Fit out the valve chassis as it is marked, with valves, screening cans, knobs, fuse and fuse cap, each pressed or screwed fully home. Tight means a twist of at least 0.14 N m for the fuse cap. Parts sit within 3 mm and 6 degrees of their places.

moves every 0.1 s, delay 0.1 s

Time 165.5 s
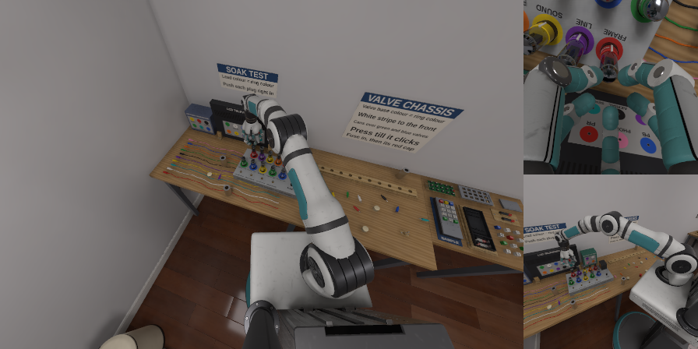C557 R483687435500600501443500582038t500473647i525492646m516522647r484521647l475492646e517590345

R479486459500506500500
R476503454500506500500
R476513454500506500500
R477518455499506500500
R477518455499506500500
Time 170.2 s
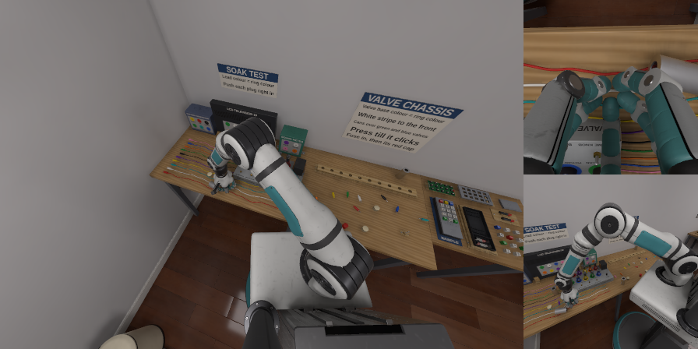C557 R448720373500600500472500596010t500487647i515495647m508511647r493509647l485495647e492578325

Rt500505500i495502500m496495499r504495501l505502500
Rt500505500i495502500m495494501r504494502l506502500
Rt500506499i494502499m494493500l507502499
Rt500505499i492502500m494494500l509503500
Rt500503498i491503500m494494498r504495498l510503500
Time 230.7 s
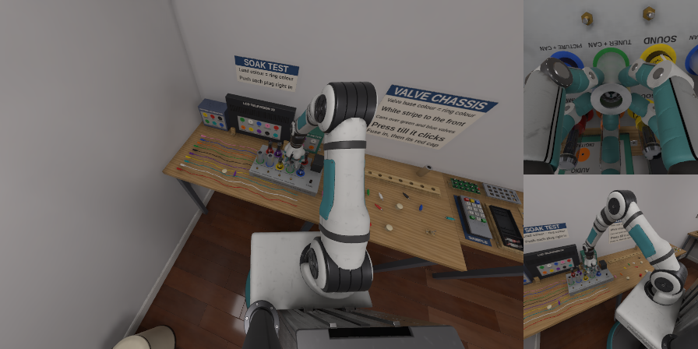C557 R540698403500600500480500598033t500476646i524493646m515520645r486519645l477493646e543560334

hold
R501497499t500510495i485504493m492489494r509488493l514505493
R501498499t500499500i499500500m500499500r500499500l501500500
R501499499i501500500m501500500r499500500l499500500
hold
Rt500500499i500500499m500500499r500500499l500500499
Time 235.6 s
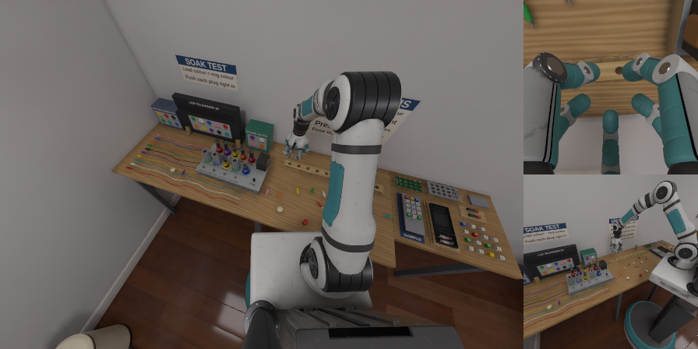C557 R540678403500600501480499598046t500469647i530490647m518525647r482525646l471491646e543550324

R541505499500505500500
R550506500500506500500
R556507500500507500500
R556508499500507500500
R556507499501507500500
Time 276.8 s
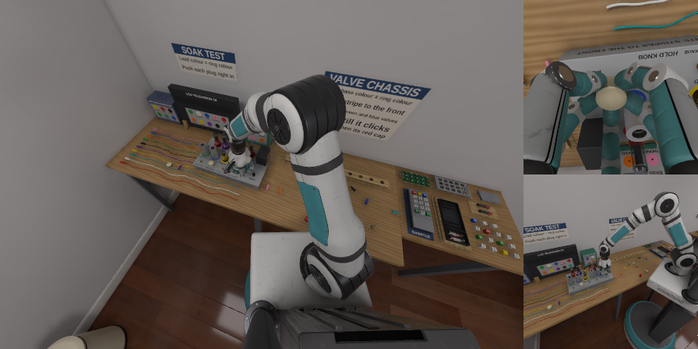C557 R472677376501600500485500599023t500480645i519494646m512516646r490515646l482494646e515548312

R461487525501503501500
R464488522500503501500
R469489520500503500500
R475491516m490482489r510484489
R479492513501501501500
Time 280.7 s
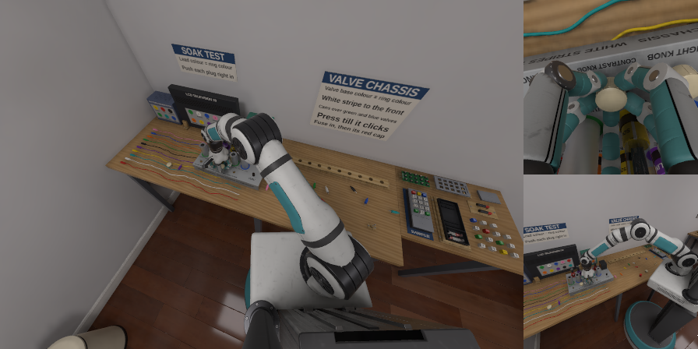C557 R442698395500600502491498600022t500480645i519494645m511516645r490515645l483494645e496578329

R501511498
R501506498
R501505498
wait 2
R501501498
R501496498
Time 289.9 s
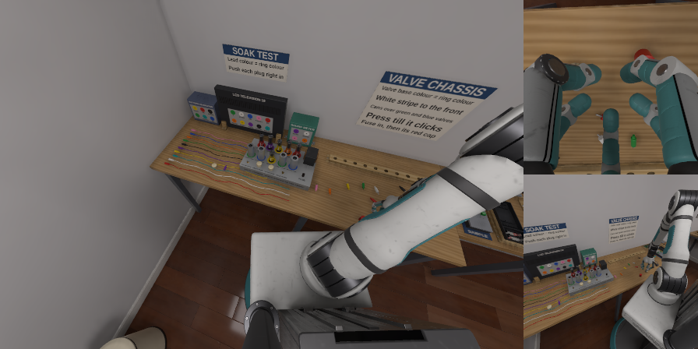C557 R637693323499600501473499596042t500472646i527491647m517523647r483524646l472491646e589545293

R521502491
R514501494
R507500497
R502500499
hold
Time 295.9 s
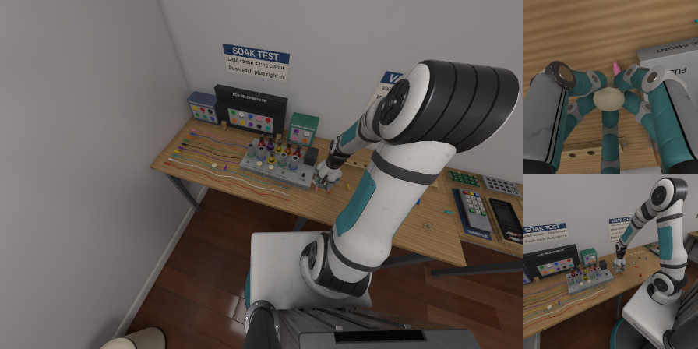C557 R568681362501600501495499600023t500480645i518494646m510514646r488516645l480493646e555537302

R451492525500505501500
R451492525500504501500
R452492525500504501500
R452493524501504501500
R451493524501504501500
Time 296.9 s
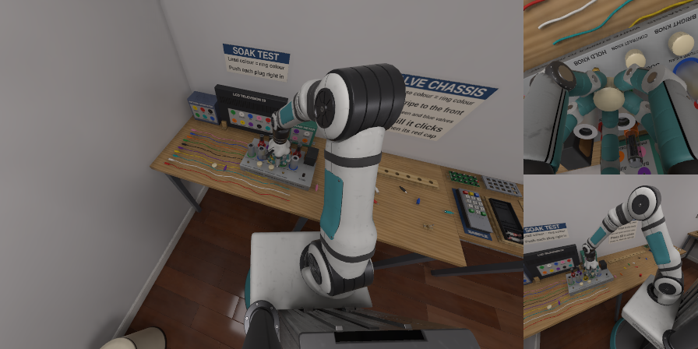C557 R515674388501600501511499599023t500480645i518494646m510514646r488516645l480493646e535543313

R452492523500504501500
R453492522500504500500
R457492521500504500500
R462493519501504501500
R469494515501503501500
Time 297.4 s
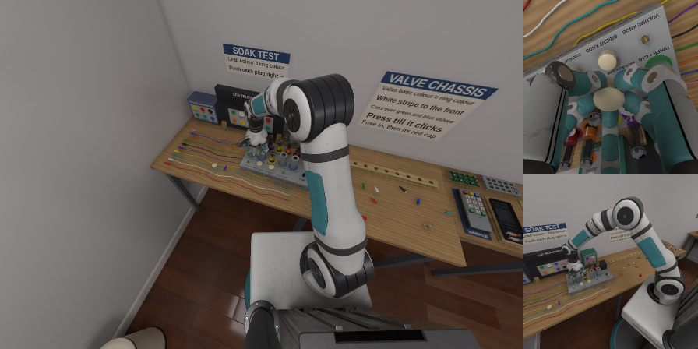C557 R489670400501600500519500598023t500480645i518494646m510514646r488516645l480493646e524551320

R474495512
R481497509500501501500
R487497506
R494497503501501500500
R499498500
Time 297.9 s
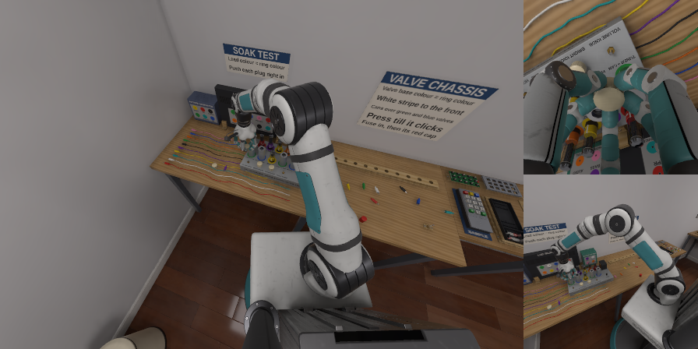C557 R478668405500600500522499598023t500480645i518494646m510514646r488516645l480493646e518556324

hold
R502499499500500501500m489484489r511485490l520506489
hold
R501499499
hold
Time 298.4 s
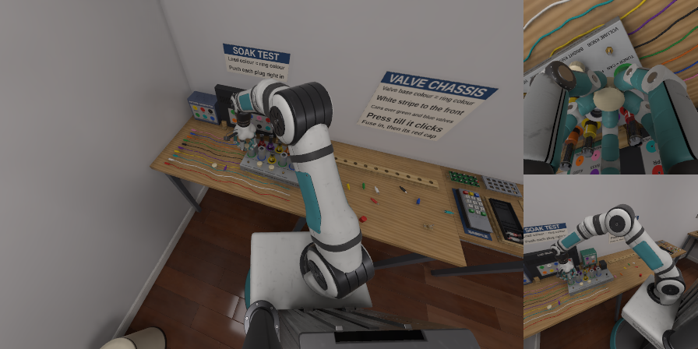C557 R478668405500600501522499598023t500480645i518494646m511514646r488516645l480493646e518557324

hold
R502499498
R503499498
hold
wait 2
R501509499
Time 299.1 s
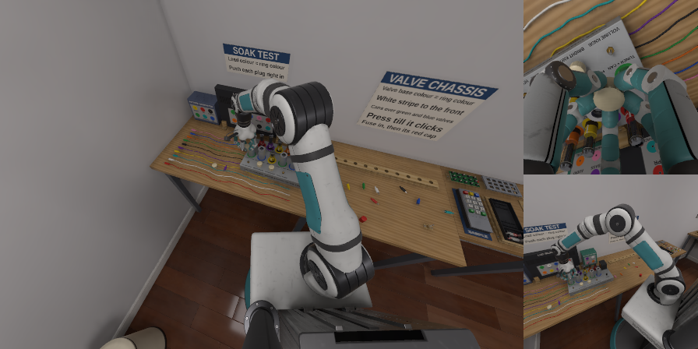C557 R478668405500600501522499598023t500480645i518494646m511514646r488516645l480493646e518556324

R501521499500501500500
R500534500
R500540500500502500500
R500540499
R501533499
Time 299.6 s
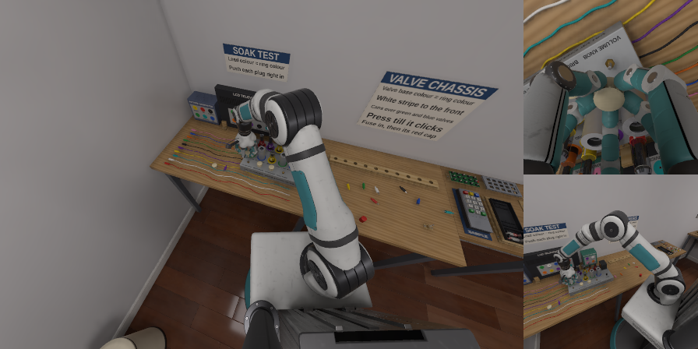C557 R478684405500600500524500597023t500480645i518494646m511514646r488516645l480493646e516562329

R501523499
R501515499
R501510500t499514492i480505488m489485489
R501508499
R501504499
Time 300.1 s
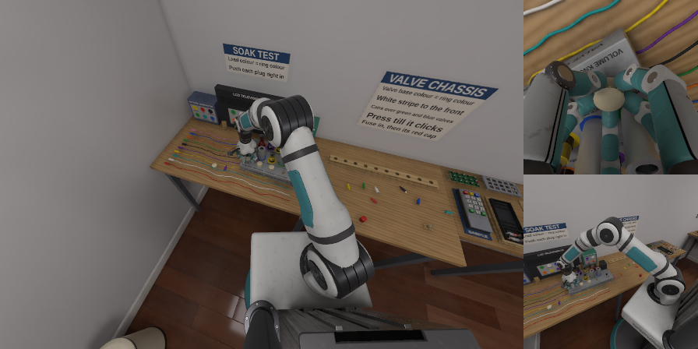C557 R478695406500600501524499597023t500480645i518494646m511514646r488516645l480494646e513569333

hold
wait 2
R501504499t499514492i481506489l521505488
R501510499
R501512499
R501512498
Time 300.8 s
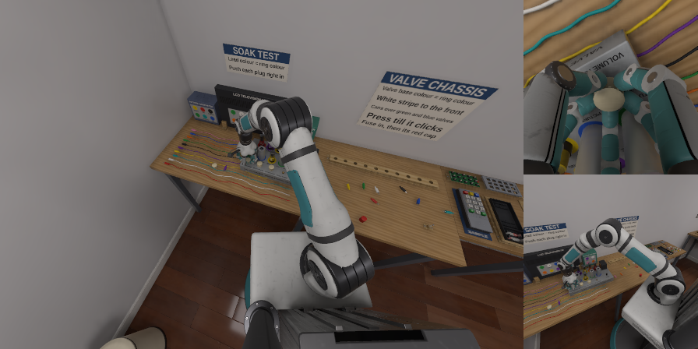C557 R478697406500600501524499597022t500480645i518494646m510514646r488516645l480493646e513570334

R501515499t500512493i480507488m488484488r512484489l520507488
R501518498
hold
R501515498
R501511498
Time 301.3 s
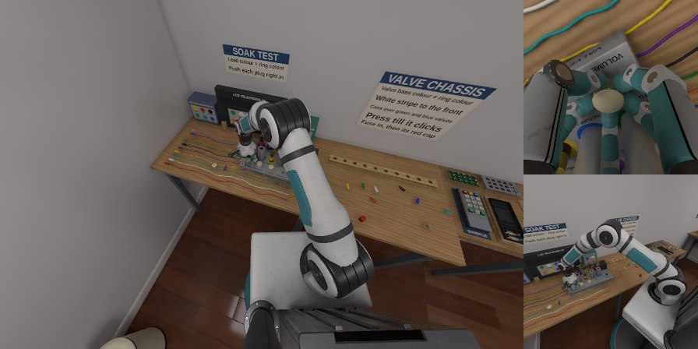C557 R477698407500600502524499597022t500480644i517494645m510514645r487515645l480493645e512572336

R501507498
R501506498
hold
R501506498
hold
R501505498
R501501498
R501497498
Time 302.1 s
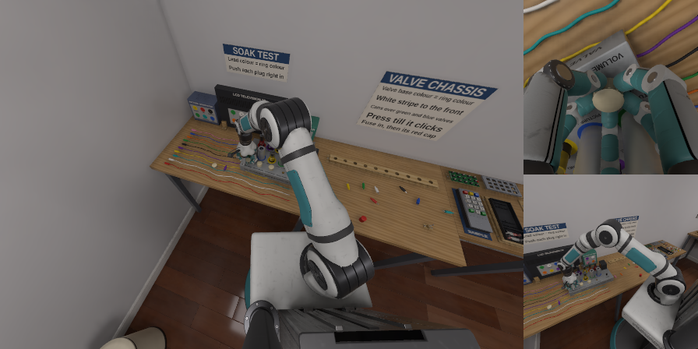C557 R477698406500600501524499597022t500480645i518494645m510514645r487516645l480493645e513571335

R501497498
R501497498
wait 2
R501498499t500507497i490503495m494491495r506492495l510503495
R501499499t500499500i499500500m500499500r500499500l501500500
Ri501500500m500501500r500501500l499500500
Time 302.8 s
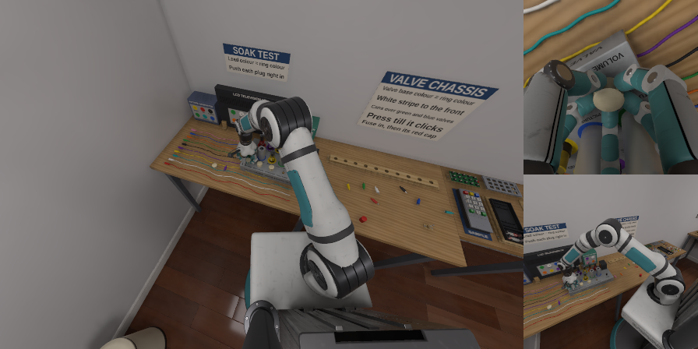C557 R478698405500600501524499597023t500480645i518494646m510514646r487516645l480493645e513570334

R502499498
Rt500500499i500500499m500500499r500500499l500500499
Rt500499499i500500499m500500499r499500499l499500499
Rt500499500
hold
R501497498l500500501
R501486498t500502500i499499500m499499499
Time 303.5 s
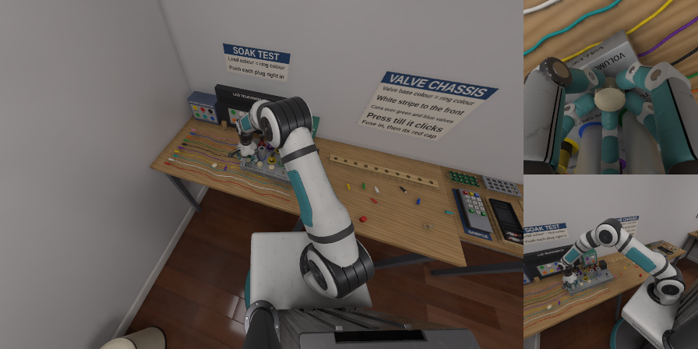C557 R478697405500600501524499597028t500477645i521494646m512517646r486518645l478493645e513570334

R501473499
R501457500l501500500
R499448499t500498501i503499501m501502500r499502501l499499500
R491446499500498500500t500494501i507498501m505507501r498505501l496498500
R480453498500494500500t500493501l495498500
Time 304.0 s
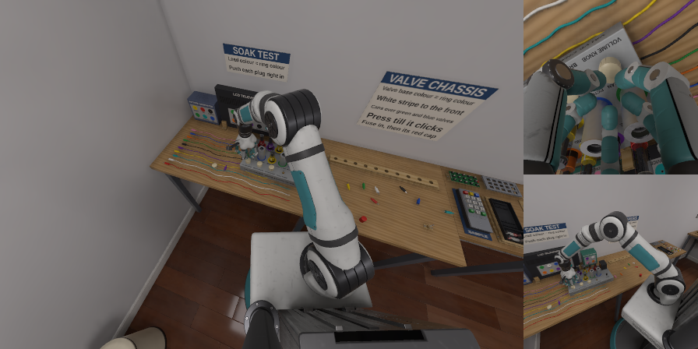C557 R478681405500600501524499597027t500479645i520493646m511516645r485518645l478493646e516562328

R465475497500489500500t500495501r498504501l496499501
R453499496500486500500
R450518496500485500500m501501500
R452526496500486500500t500499500i501500500
R454529495500486500500
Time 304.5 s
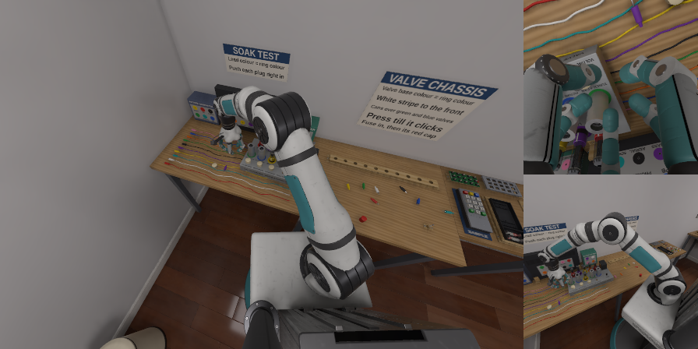C557 R458672404500600501505499600041t500472646i527491647m516523646r483523646l473491647e508564326

R456529496500487500500
R460527496500488501500
R464525496500489501500
R469520497501490501500
R475516498501492501500
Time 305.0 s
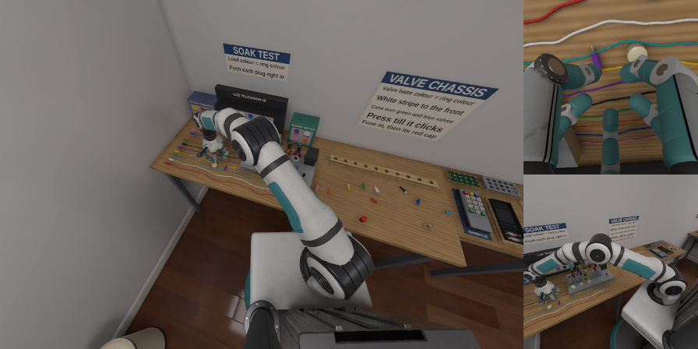C557 R435688402500600500481500598042t500471646i527491647m517523646r483523646l473491647e495583330

R482511498500495501500
R489508498500497500500
R495503498
R499500498500499501500
hold
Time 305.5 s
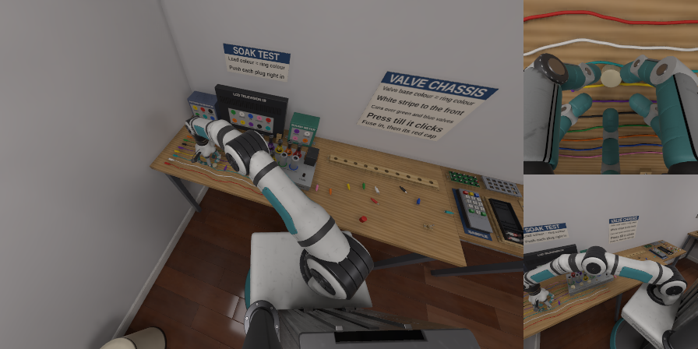C557 R426694401500600501472500596042t500471646i527491647m517523646r483523646l473491647e490593330

hold
R503507504
R504517509
R505528510
R504531507
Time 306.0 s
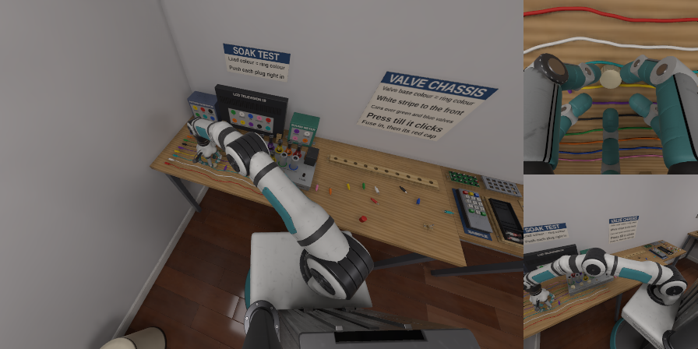C557 R427698403500600500472500596042t500471646i527491647m517523646r483523646l473491647e490597332

R503528503501500500500
R502519501
R501509499
hold
hold
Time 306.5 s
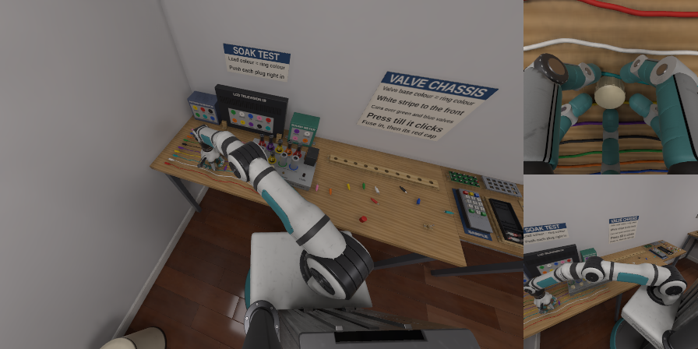C557 R428711405500600501472499596042t500471646i527491647m517523646r483523646l473491647e489607333

Rt500501500i498501500m500499500r501499500l502501500
Rt500504500i495502500m498496500r503496500l505502500
Rl505502500
Rt500504500i495502500m497497500r503496500l506502500
Rt500504500i495502500m497497500r503496500l506502500
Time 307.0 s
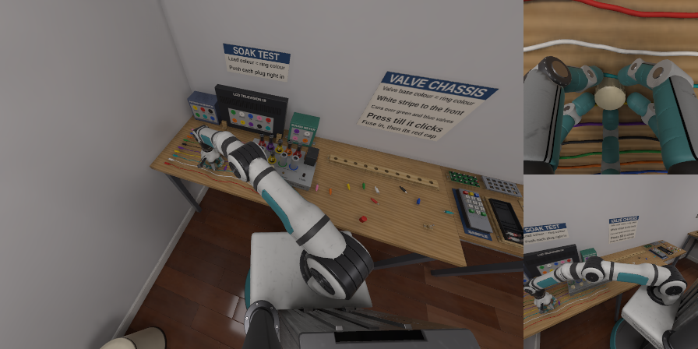C557 R427711405500600501472499596035t500474646i523492647m515520646r485520647l477493647e489607333

Rt500504500i495502500m497497500r503496500l506502500
Rt500504500i495502500m497496500r503496500l506502499
R501499499t500504500i499500499m497496500r501500500l501500499
Rt500502499i494501497m498497498r503496498l506502497
Rt500507496i486504492m493490493r508489493l514504492
Rt500513492i479506488m489484488r512483488l522507487
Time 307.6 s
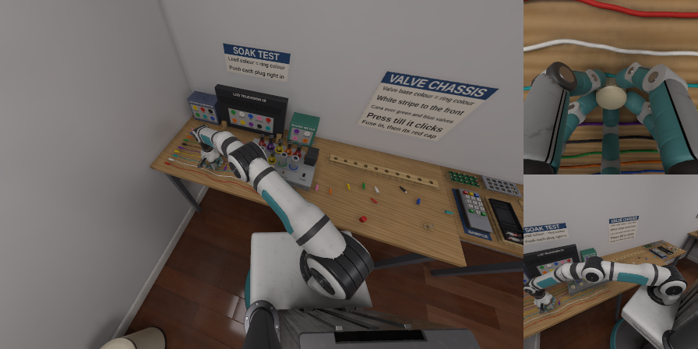C557 R427711405500600501472499596027t500479647i520494647m512517647r488517647l481494647e489607334

Rt500514492i478507487m488483488r513482487l523507486
hold
Rm489484489r511483488l521507487
hold
hold
R502486499
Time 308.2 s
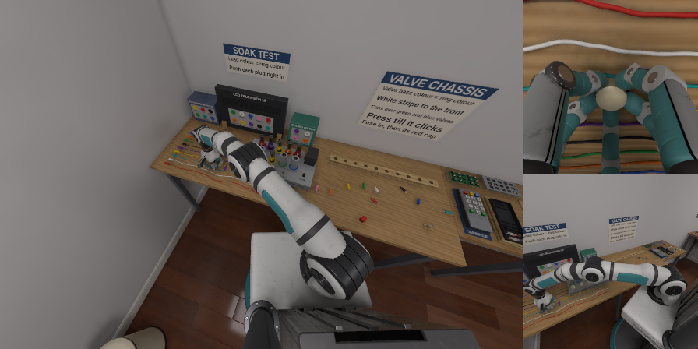C557 R427711405500600501472499596023t500480646i519494646m511516645r489516646l483494646e489607333

R504473499
R513462497
R526461494500501500500
R538464492500502500500
R546472490499502500500
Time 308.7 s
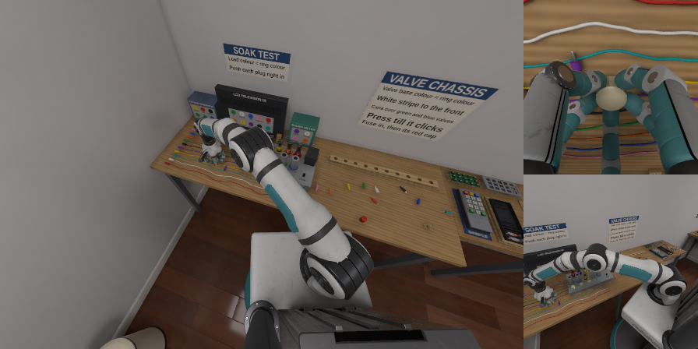C557 R435695404499600501473499596023t500480646i519494646m511516645r489516646l483494646e493591332

R550479489499502500500
R552483489500502499500
R552484489500503499500
R552485489
R552485489500502500500
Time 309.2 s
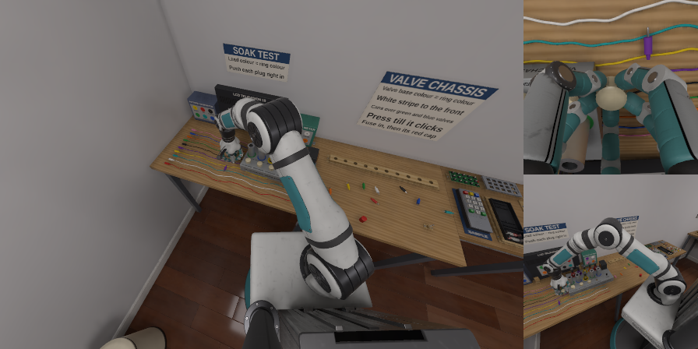C557 R461686399499600501477499597023t500480646i519494646m511516645r489515646l483494646e506567328

R552485489500502500500
R552485489499503499500m490483489r510483489l521508487
R553486489499503499500
R552485490500502500500
R552485490500502500500
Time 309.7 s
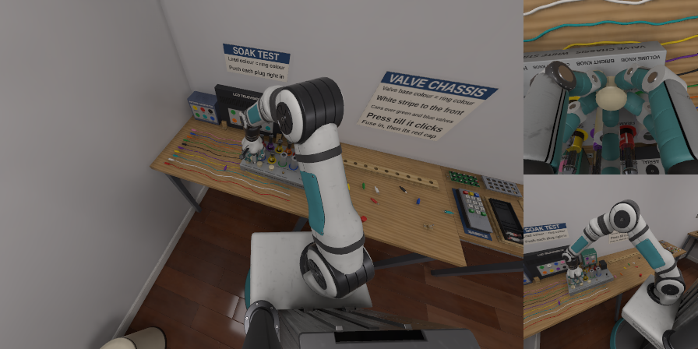C557 R489678394499600501481499598023t500480646i519494646m511516645r489515646l483494646e521553322

R552485489500502499500
R551486489500502499500
R546487490500503500500
R541488491
R534490493499501499500
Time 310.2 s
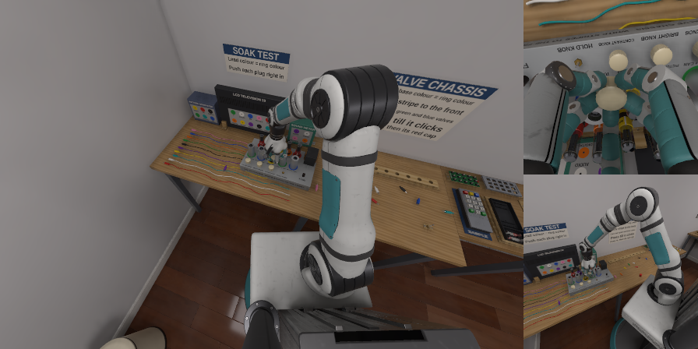C557 R515671390499600501485499599023t500480646i519494646m511516645r489515646l483494646e533543314

R528492494499501499500
R521494496
R515495496500501500500
R509497497
hold
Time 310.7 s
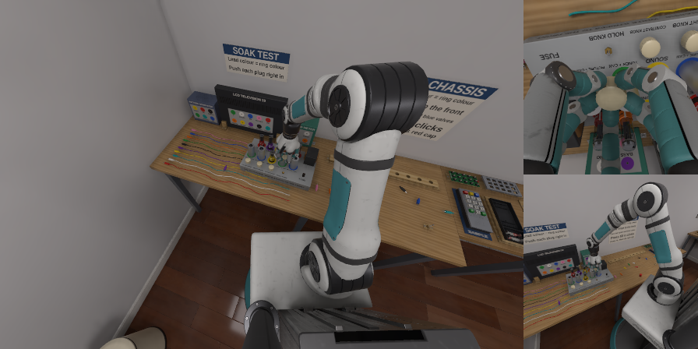C557 R527668388499600501487499599023t500480646i519494646m511516645r489515646l483494646e539540310

hold
hold
R501510499
R501522499
R502534500500499500500
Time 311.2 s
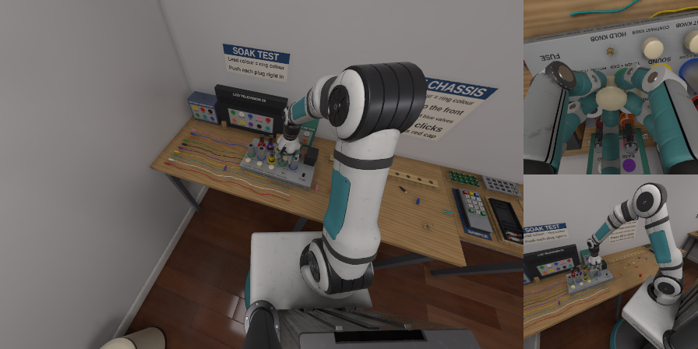C557 R527671388500600500487500599024t500480646i519494646m511516645r489515646l483494646e539541311

R502540500
R502540499
R501533499m491483489l520509487
R501523499501499500500
R501515499
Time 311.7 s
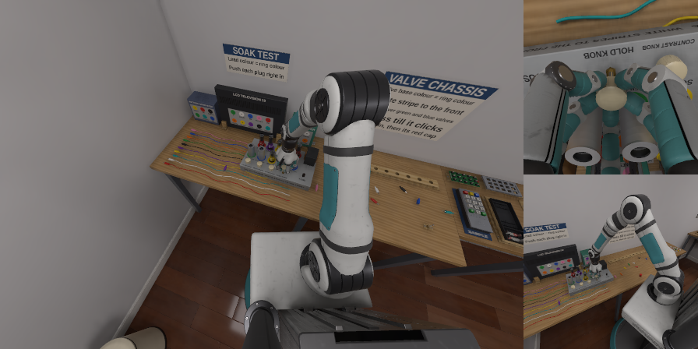C557 R528691388500600500486500599024t500480646i519494646m512516645r489516646l483495646e538549322

R501511498
R501508499
R501504499
hold
R501499499
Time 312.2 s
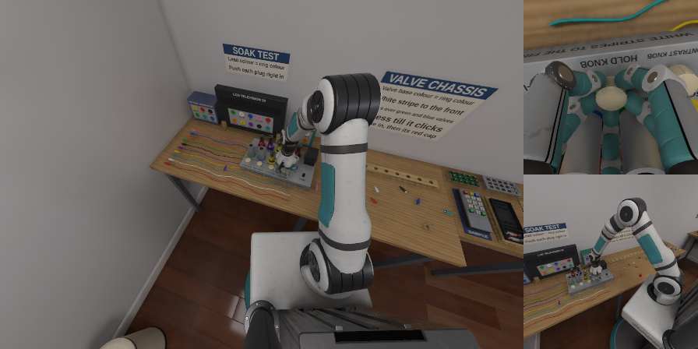C557 R528696388500600501485499599024t500480646i519494646m512516645r489516646l483495646e537552326

Rt500514492r509482489l521508487
R501500499
R501505499
R500510499
R500511499
R501513499
R501516499t500513493m489484489r512484488l521507487
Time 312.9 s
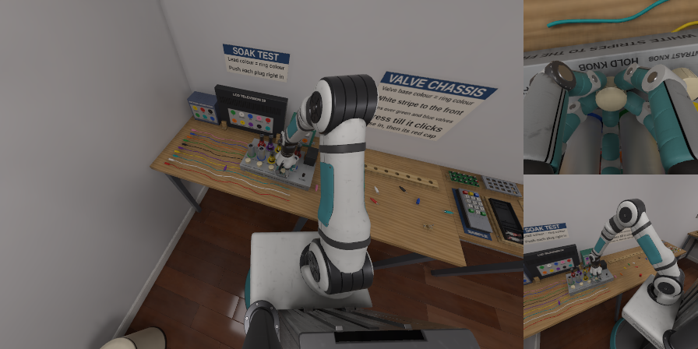C557 R527698388500600501485499599023t500480645i519494646m512516645r489515646l483494646e537553328

R501517499
hold
hold
R501511499
R501507499
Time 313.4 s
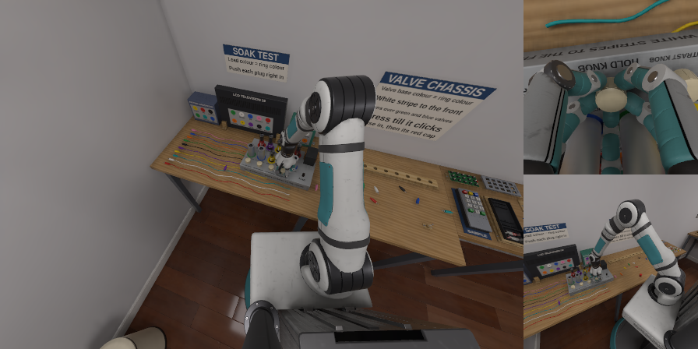C557 R527698389500600501485499599023t500480645i519494646m511516645r489515645l483494646e537554329

R501506499
hold
hold
R501501499
R501497499
R501497499
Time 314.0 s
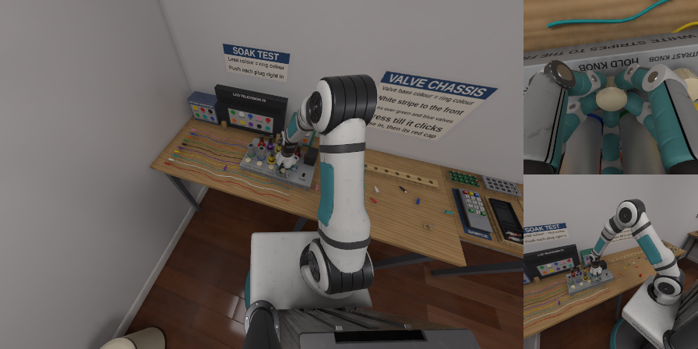C557 R528697388500600501485499599023t500480645i519494646m512516645r489516645l483494646e537553327

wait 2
R501498499t500507497i489504494m494492495r506491495l511504494
R501499499t500499500i499500500m500499500r500499500l501500500
Ri501500500m500501500r500501500l499500500
hold
Rt500500499i500500499m500500499r500500499l500500499
Rt500499499i501500499m500500499r500500499l499500499
R501498499m501501499r499501499
R501487499t500499500i501499500
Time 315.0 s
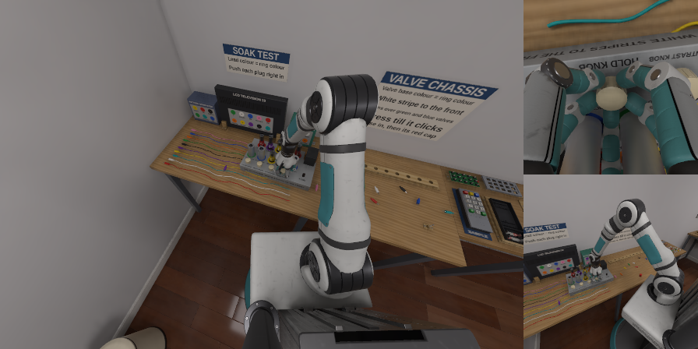C557 R528697388500600501485499599028t500477645i522493646m513518645r488518645l480494646e537553327

R501472499
R501457499t500501500
R502449499t500498502i499500501m501501502r498501502l500500501
R507446497t500501502i496502501m499499502r500499502l503501501
R515448494t500502501i496502500r501498501
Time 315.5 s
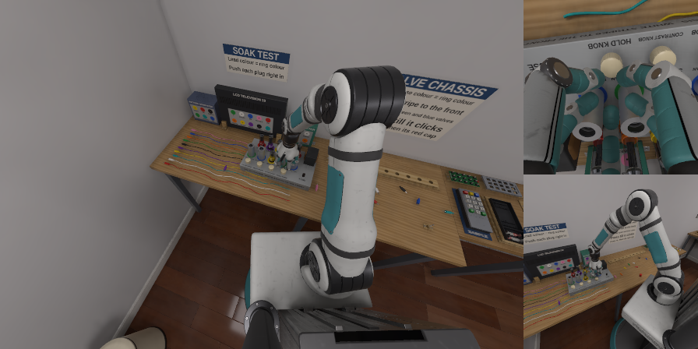C557 R528678388500600501485499599032t500476646i522492647m514519646r486519646l480494646e538545317

R528457488t500505500i495502499m497496500r503496500l504501500
R540470483t500505500m497495500r503496500
R548486480500499500500t500501500m499499500r500499500
R551498479499498500500t500504498i493502497m496494497r504495497l507502497
R552505478t500501500i499500500m499498500r501499500l501500500
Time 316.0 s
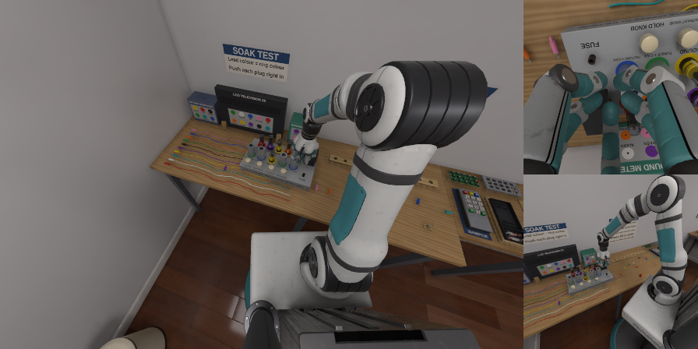C557 R547662381499600501484499599022t500481646i517495646m511516647r489515647l484495647e545536301

R553507478500499499500t500503499i496501498m497495498r503496498l504502498
R553508478500499499500t500507497i491503495m493491494r506491495l510503494
R552508478500499499500t500513493i483506490m489485489r511485489l517506489
R552507478500499499500t500498501i503499502m501502501r499502501l497499501
R552507478500498499500t500496503i507498504m504506504r496505504l492498504
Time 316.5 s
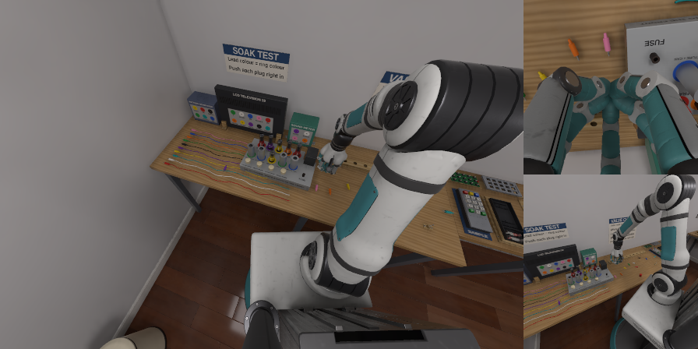C557 R575666370499600501482499598006t500488644i508497642m506508643r494509643l493497642e553535297

R552508478t500496503
R552508478500499500500
R552508478500499500500i502500501
R552508478500499499500
R551508478500499499500
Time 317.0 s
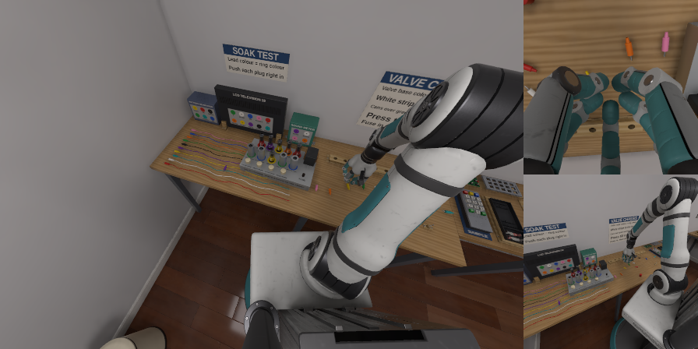C557 R603671359499600501480499598018t500483647i516495646m510514647r490513647l485495646e563536297

R551507478500499499500
R551507479500499499500
R551508479500499499500
R551508478499499499500
R551507478499498499500
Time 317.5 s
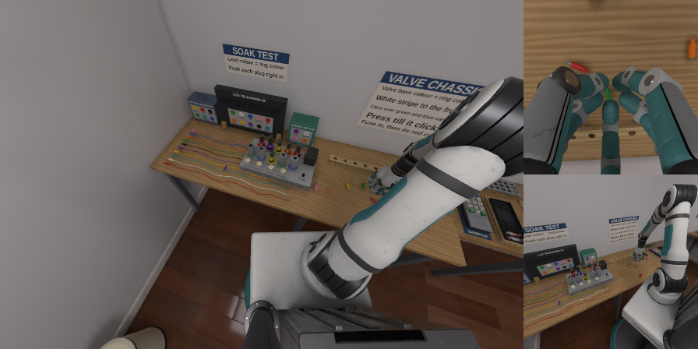C557 R630675348499600501478499597018t500483647i516495647m510514647r490513647l484495646e576540297

R551507479
R551508478500499499500
R551508478500499499500
R551507478
R550507479500499500500
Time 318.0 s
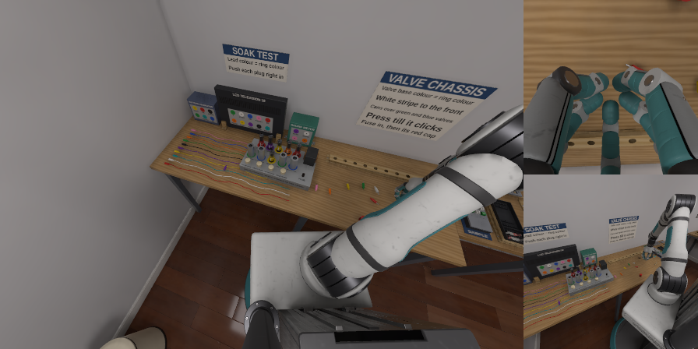C557 R658680337499600501475499597018t500483647i516495647m510514647r490513647l484495646e592549297

R550508479
R550508478500499499500
R549507478500498499500
R545506481
R540505483500499499500
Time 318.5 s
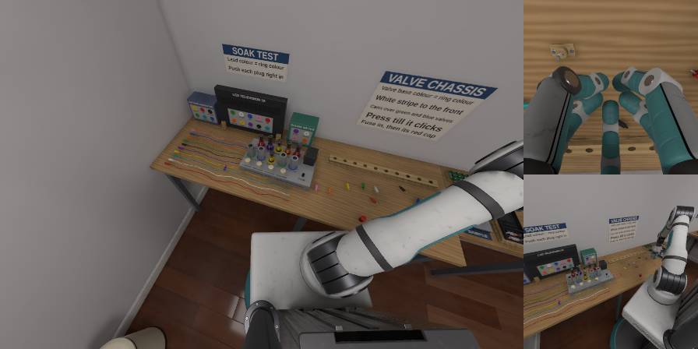C557 R685684326499600501473499596018t500483647i516495647m510514647r490513647l484495646e608561294

R533504485
R527504488
R520503491
R514501494
R507500496
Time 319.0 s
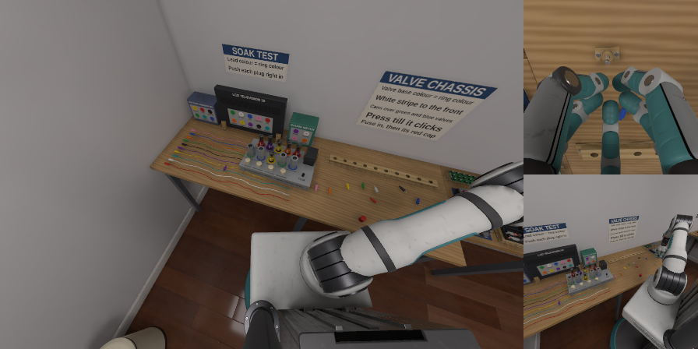C557 R701687320499600501472499596018t500483647i516495647m510514647r490513647l484495646e617573291

hold
hold
hold
hold
R499499500500499500500
R498499501
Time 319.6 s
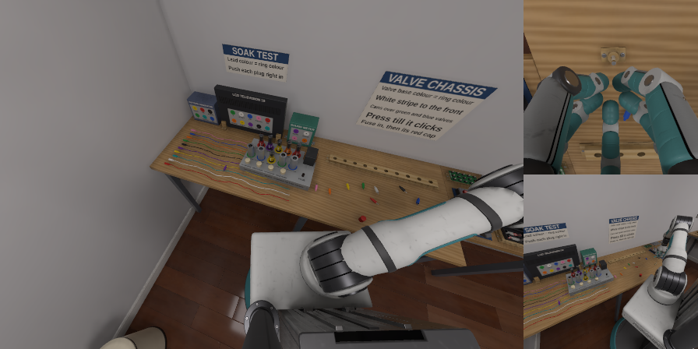C557 R702687319500600501472499596018t500483647i516495647m510514647r490513647l484495646e618574291

hold
hold
hold
R498510500
R497522500
